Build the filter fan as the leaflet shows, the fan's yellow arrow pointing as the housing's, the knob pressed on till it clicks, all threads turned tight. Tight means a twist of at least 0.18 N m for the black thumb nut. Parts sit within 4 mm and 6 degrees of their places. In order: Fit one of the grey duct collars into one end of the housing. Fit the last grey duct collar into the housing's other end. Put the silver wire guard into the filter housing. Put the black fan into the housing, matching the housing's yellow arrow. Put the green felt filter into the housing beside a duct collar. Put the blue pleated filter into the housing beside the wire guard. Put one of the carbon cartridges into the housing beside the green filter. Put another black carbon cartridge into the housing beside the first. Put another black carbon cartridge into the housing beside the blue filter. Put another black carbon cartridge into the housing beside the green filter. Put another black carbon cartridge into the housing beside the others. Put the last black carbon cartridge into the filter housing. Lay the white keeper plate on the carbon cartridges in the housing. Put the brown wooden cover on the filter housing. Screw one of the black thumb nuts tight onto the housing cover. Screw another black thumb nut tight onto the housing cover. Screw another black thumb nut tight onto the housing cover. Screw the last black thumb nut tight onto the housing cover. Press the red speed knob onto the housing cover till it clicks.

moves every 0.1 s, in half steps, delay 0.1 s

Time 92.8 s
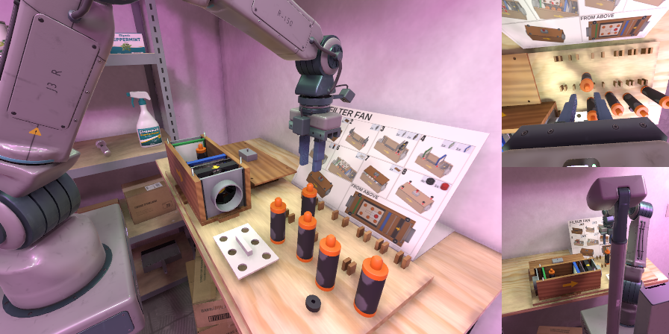C525 R532560372500600500548500413032e462472327

hold
R498500500
hold
hold
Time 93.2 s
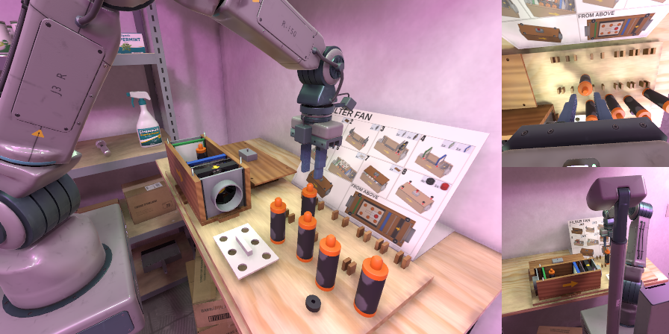C525 R532564371500600500548500412032e464473327

hold
hold
R500512500498502502500
R498526500
R500536500
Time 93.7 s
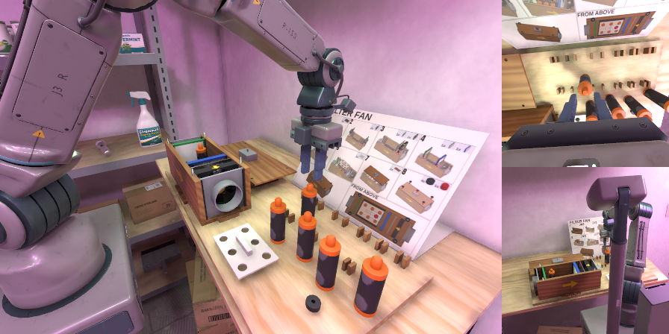C525 R532566371500600499548499412032e464474327

R500536500
R500532500
R498528500
R498518500
